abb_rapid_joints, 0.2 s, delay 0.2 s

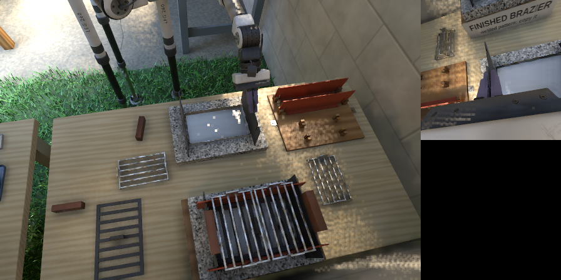R joints -116 84 88 114 93 51 4, 624 395 123, 69 2 -73, 0 -100 -3, 3. Torso joints 628. Base. Camera 1037 148 824, -42 11 -90, 19 98 3
MoveAbsJ [-116.2,84.4,88.0,113.6,93.3,50.5,3.9], vmax, fine, tool0;
g_MoveTo 2.9;
Set_torso [627.6];
Set_base [0.0,0.0,0.0];

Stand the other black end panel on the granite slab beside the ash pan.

MoveAbsJ [-115.9,84.7,88.1,113.4,93.1,51.0,3.7], vmax, fine, tool0;
g_MoveTo 29.9;
Set_base [0.0,0.2,0.0];
